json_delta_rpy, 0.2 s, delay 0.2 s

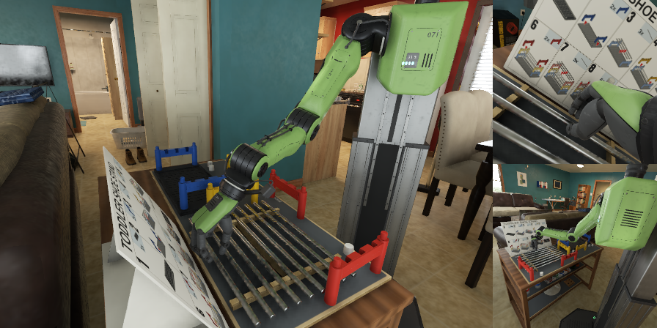R 608 -392 48, -5 4 -100, 78 -62 -6, 18, tips 15 30 124, 24 63 125, 6 63 126, -10 40 66. Base. Camera 1033 -150 441, -87 -35 -34, -38 92 3

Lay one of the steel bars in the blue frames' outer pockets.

{"arm": {"position": {"x": 0.3, "y": -0.1, "z": -2.8}, "rotation": {"roll": 0.1, "pitch": 0.1, "yaw": 0.0}}}
